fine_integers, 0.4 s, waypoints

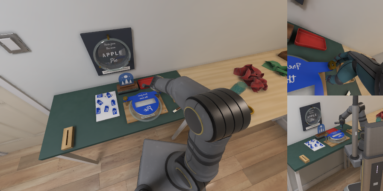R 471 126 900, 1 0 -100, 94 -35 1, 41, tips 13 17 105, 24 72 106, 6 70 107. Base. Camera 16 172 1460, 59 8 -80, 14 -99 0
47073,12624,89973,25804,17845,102,4117,1341,1703,10452,2354,7177,10580,619,6982,10669,0,0,0

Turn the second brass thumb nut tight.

51180,12671,89942,25922,17692,-14,3232,1358,1682,10466,1935,6175,10540,546,6202,10538,-52,-41,-5
